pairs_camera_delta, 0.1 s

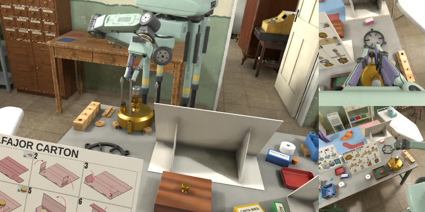R -111 -119 1072, -30 93 -21, -93 -23 29, 15. Base. Camera 1485, 7 -88 -47

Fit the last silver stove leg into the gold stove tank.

position x=-2 y=+15 z=+8 grip=-8
